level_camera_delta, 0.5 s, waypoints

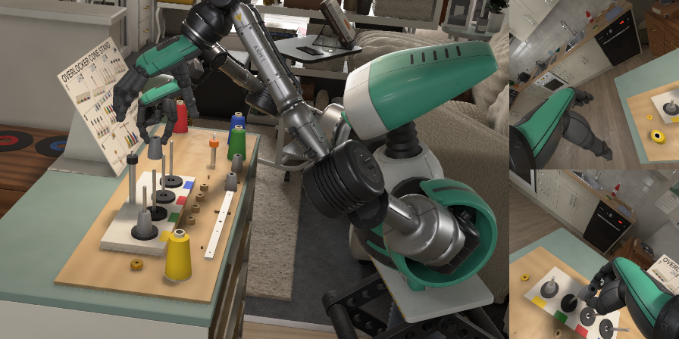R -174 548 1284, 0 99 -14, -100 0 -1, 10, tips 15 29 124, 16 63 125, 7 45 62, -10 43 56, -22 41 51. L -131 376 997, 0 100 0, 99 0 15, 96, tips 15 12 123, 21 -106 124, 4 -106 125, -13 -107 122, -28 -104 102. Base. Camera 1627, 3 43 90, 100 -8 0

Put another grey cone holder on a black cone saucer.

R500568494500496500490t501514496i502487496m500500500r500500500l500500500 L499500500 B500500500
